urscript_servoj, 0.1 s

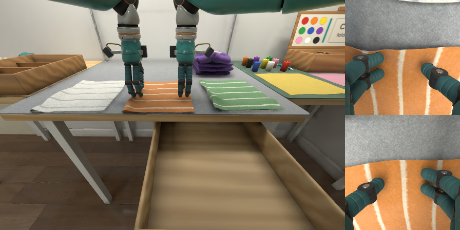R joints 92 24 -59 56 70 -90 -131, 602 -38 803, 0 0 -100, -100 1 0, 47, tips 0 -33 146, 12 32 146, -12 32 147. L joints 94 40 -72 69 -98 83 48, 598 117 804, 1 -1 -100, 100 -1 1, 48, tips 0 33 145, 12 -32 147, -12 -32 147. Torso joints 426. Base. Head 0 35. Camera 190 0 977, 82 0 -57, 0 -100 0
servoj([1.6134, 0.4211, -1.0357, 0.9788, 1.2227, -1.5777, -2.2891]) # right
rq_move(159) # right
set_thumb([0.000, -0.033, 0.146]) # right
set_index([0.012, 0.032, 0.146]) # right
set_middle([-0.012, 0.032, 0.147]) # right
servoj([1.6391, 0.6938, -1.2488, 1.1974, -1.7064, 1.4437, 0.8406]) # left
rq_move(157) # left
set_thumb([0.000, 0.033, 0.145]) # left
set_index([0.012, -0.032, 0.147]) # left
set_middle([-0.012, -0.032, 0.147]) # left
set_torso([0.426])
set_base([0.000, 0.000, 0.0000])
set_head([-0.0001, 0.6121])

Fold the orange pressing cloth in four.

servoj([1.6118, 0.4194, -1.0364, 0.9764, 1.2215, -1.5753, -2.2904]) # right
servoj([1.6358, 0.6913, -1.2502, 1.1944, -1.7087, 1.4400, 0.8394]) # left
